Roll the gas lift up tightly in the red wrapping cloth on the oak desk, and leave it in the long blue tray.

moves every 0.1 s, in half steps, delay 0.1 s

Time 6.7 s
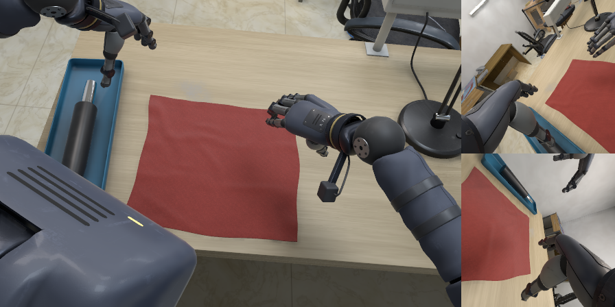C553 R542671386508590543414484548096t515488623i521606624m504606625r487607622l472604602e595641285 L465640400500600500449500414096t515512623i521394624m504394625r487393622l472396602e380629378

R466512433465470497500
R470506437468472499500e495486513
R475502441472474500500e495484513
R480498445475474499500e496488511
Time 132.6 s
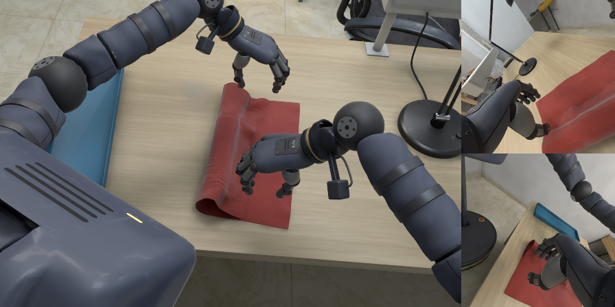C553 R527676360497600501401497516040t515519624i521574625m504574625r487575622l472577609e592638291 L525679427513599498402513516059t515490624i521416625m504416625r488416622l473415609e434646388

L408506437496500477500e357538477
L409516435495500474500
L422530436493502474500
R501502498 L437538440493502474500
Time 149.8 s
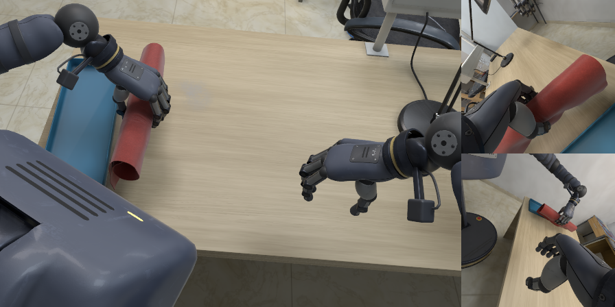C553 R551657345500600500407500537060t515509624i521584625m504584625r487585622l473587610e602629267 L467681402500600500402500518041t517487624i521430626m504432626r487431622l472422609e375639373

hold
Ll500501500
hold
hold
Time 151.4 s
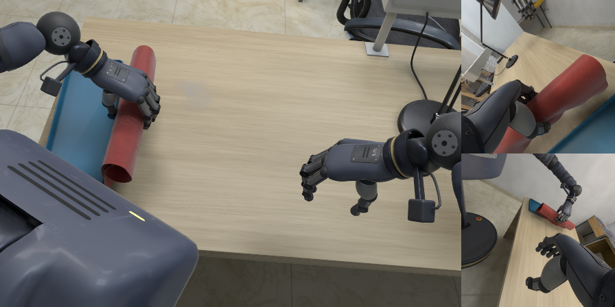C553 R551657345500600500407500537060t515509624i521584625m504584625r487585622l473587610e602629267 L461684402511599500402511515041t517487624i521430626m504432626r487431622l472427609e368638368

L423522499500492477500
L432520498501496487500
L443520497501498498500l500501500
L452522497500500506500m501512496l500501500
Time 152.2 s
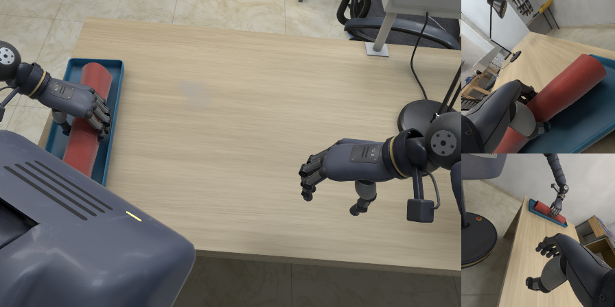C553 R551657345500600500407500537060t515509624i521584625m504584625r487585622l473587610e602629267 L438697402515599501402515509041t518487624i521430626m504432626r487432622l473430609e355628353

L486504497500500517500
L486502497501500515500l500502500
L487500499501500513500
L489504500500500511500t500468493i500519495m500511496r500504499l500501500
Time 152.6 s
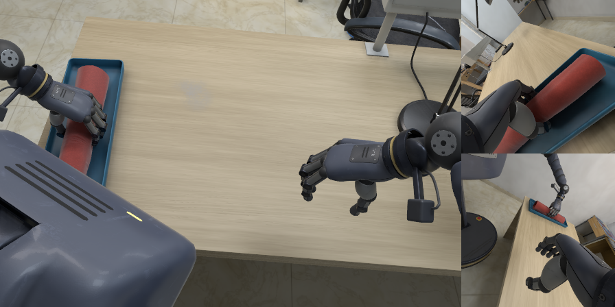C553 R551657345500600500407500537060t515509624i521584625m504584625r487585622l473587610e602629267 L434699402504600501400504509041t518487624i521430626m504432626r487432622l473431609e356629353

Lt498480497i500507498m500500498r500496500l500495501
L497496497499498502500t497499500i500490500m500489499r500488500l500483501
L497496497499496502500t497508500i500485499m500484499r500482500l499480499
L497496497499494502500t498510500i500483499m500483499r500484499l501487498
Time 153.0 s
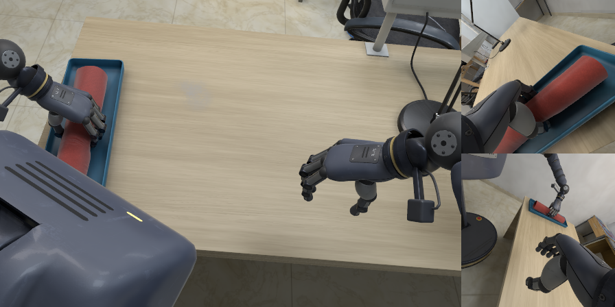C553 R551657345500600500407500537060t515509624i521584625m504584625r487585622l473587610e602629267 L433700402501600500400501508046t516486624i521424626m504425626r487424622l472419611e356629353

L496498499500494500500i500487499m500487500l500494498
L496502500500494500500t500503500i500495500m500494500
R500500500 L496502500500494500500m500499500
L496502499500494500500i500502500
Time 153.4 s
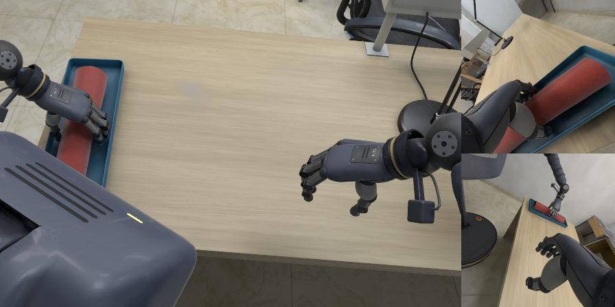C553 R551657344500600500407500537060t515509624i521584625m504584625r487585622l473587610e602629267 L432700402500600500400500503070t515495624i521410625m504411625r487411621l473413610e355628352

L498500499
L500500500500498500500
hold
hold
hold
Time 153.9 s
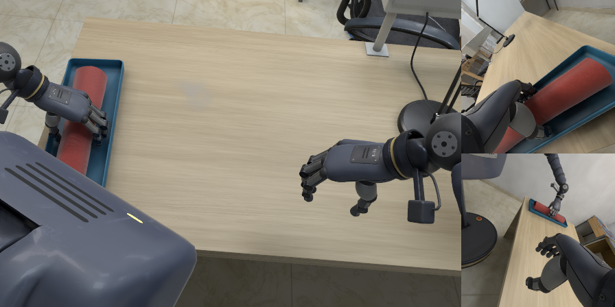C553 R551657344500600500407500537060t515509624i521584625m504584625r487585622l473587610e602629267 L432700402500600500400500500068t515495624i521412625m504411625r487411621l473412610e355627352

L498484499
L498466499
L500444500
L499426497499500502500
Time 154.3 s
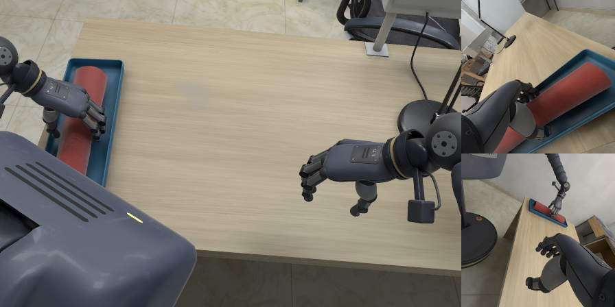C553 R551657344500600500407500537060t515509624i521584625m504584625r487585622l473587610e602629267 L432695402500600500400500500068t515495624i521412625m504411625r487411621l473412610e354626351

L492414486
L486410475
L482414469
L482422468e483482461
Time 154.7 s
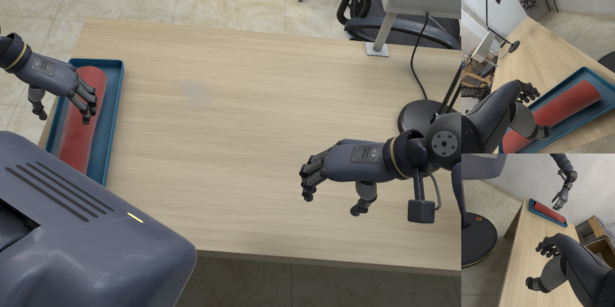C553 R551657344500600500407500537060t515509624i521584625m504584625r487585622l473587610e602629267 L429676398499600501400499500068t515495624i521412625m504411625r487411621l473412610e352621346

L486442475e489488472
L489462485e494492483
L495482492
hold
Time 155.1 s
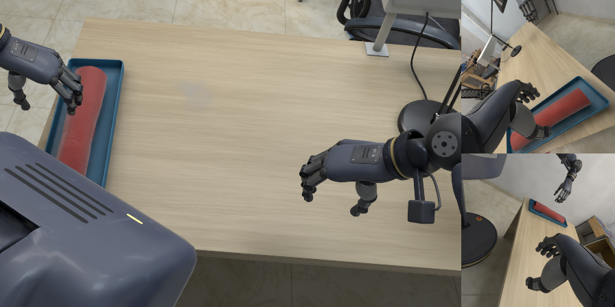C553 R551657344500600500407500537060t515509624i521584625m504584625r487585622l473587610e602629267 L426665393499600500400499500068t515495624i521412625m504411625r487411621l473412610e349617339

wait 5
L499502502
hold
L500500500
hold
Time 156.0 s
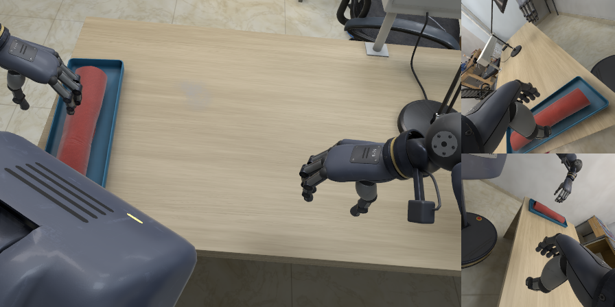C553 R551657344500600500407500537060t515509624i521584625m504584625r487585622l473587610e602629267 L426665393500600500400500500068t515495624i521412625m504411625r487411621l473412610e349617339

hold
hold
hold
hold
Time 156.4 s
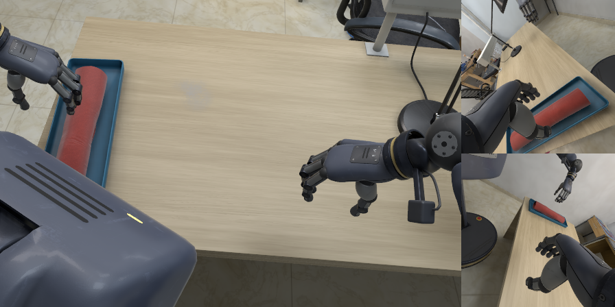C553 R551657344500600500407500537060t515509624i521584625m504584625r487585622l473587610e602629267 L426665393500600500400500500068t515495624i521412625m504411625r487411621l473412610e349617339

hold
hold
hold
hold
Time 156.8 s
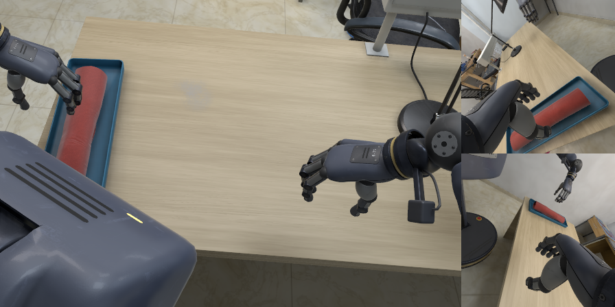C553 R551657344500600500407500537060t515509624i521584625m504584625r487585622l473587610e602629267 L426665393500600500400500500068t515495624i521412625m504411625r487411621l473412610e349617339

done
